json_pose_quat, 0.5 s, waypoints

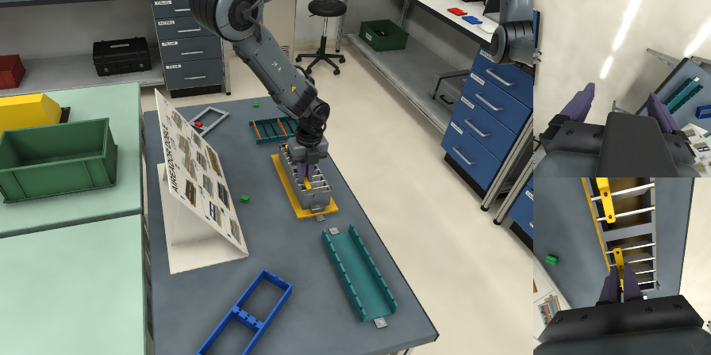R 42 -345 934, 0 0 -100, 32 95 0, 11. L 461 -53 1154, 0 0 -100, 0 -100 0, 94. Base. Camera 625 -867 1631, -61 42 -67, 55 83 1
{"right": {"position": [0.042, -0.345, 0.934], "rotation": [0.001, -0.163, -0.987, -0.001], "gripper": 0.011}, "left": {"position": [0.461, -0.053, 1.154], "rotation": [0.000, -1.000, 0.000, 0.000], "gripper": 0.094}, "base": [0.000, 0.000, 0.000]}

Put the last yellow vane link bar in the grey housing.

{"right": {"position": [0.042, -0.344, 0.929], "rotation": [0.001, -0.164, -0.987, -0.002], "gripper": 0.026}}
